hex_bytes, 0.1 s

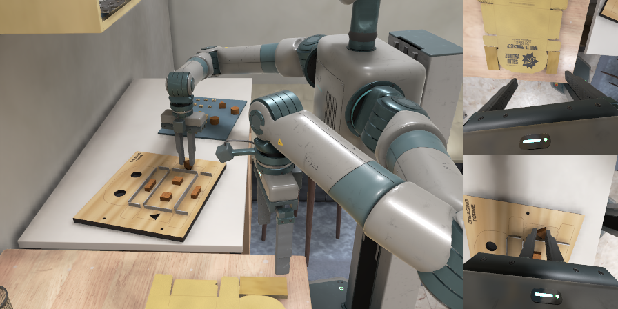R -161 715 1207, 0 100 0, 96 0 -27, 23. L 63 554 632, 0 100 0, -16 0 99, 128. Base. Camera 761, -1 50 87, 100 3 0

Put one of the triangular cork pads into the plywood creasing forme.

8047FF82E800800800FFF800800800800800800000800800800
